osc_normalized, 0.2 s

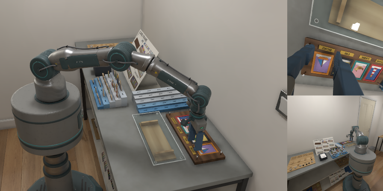R 694 -323 65, -2 9 -100, -13 99 9, 58. Base. Camera 289 -1388 974, 13 84 -52, 99 -14 3

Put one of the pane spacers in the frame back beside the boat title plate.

[-0.012, 0.005, -0.062, 0.000, 0.000, 0.000, -0.22, 0.000, 0.000, 0.000]
